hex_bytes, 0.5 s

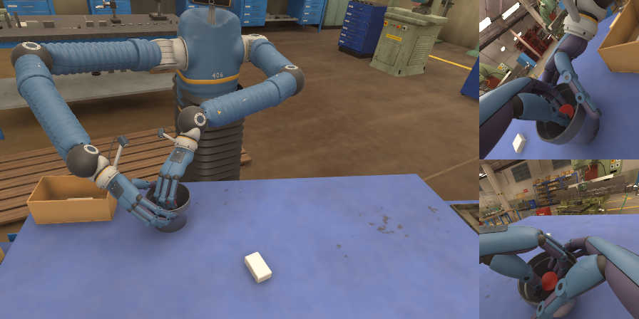R -159 590 613, 75 58 33, 40 0 -92, 116, tips 15 -38 132, 23 104 142, 6 101 142, -10 97 138. L -153 599 629, -6 98 -20, 26 21 94, 40, tips 15 -12 145, 23 -67 142, 6 -66 142, -10 -62 137. Camera 1540, 4 57 82, 100 -8 0

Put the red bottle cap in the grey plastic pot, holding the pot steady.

7FF8007FF8008008000B980080080080080080080080080080080080080A8569AD800800800C838038158048077E380C800800800800800800
